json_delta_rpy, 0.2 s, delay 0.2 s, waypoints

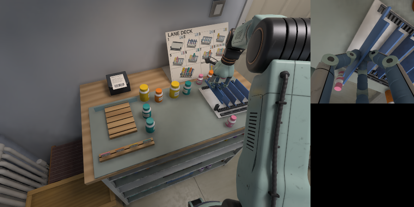R 489 -296 974, 0 5 -100, -4 -100 -5, 1, tips 0 -11 146, 6 4 146, -6 4 146. Base. Head -19 50. Camera 46 185 1518, 61 -21 -76, -32 -95 0

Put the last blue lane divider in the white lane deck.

{"arm": {"position": {"x": 0.2, "y": -1.2, "z": -27.4}, "rotation": {"roll": -0.3, "pitch": -0.2, "yaw": 0.5}, "thumb": {"thumb_x": 0.0, "thumb_y": 11.2, "thumb_z": -5.3}, "index": {"index_x": -12.0, "index_y": -7.5, "index_z": -8.3}, "middle": {"middle_x": 13.2, "middle_y": -8.3, "middle_z": -8.5}}, "base": {"forward": 0.0, "left": 0.2, "turn_left": 0.0}}
